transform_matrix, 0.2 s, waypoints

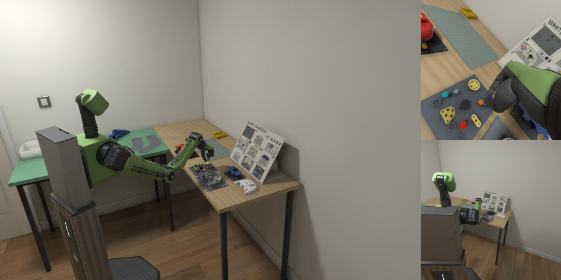R 696 -156 67, 0 0 -100, 100 0 0, 0, tips 16 36 122, 17 56 123, 6 43 72, -10 40 65. Base. Camera -512 -1292 892, 68 62 -38, 66 -75 -4
matrix: 0.004 1.000 0.002 0.696 1.000 -0.004 0.001 -0.156 0.001 0.002 -1.000 0.067; gripper: 0.000; thumb: 0.016 0.036 0.122; index: 0.017 0.056 0.123; middle: 0.006 0.043 0.072; ring: -0.010 0.040 0.065
base: 0.000 0.000 0.000

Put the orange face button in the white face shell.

matrix: 0.006 1.000 0.003 0.696 1.000 -0.006 0.002 -0.156 0.002 0.003 -1.000 0.067; gripper: 0.011; thumb: 0.016 0.028 0.124; index: 0.015 0.065 0.125; middle: 0.006 0.043 0.074; ring: -0.010 0.040 0.067
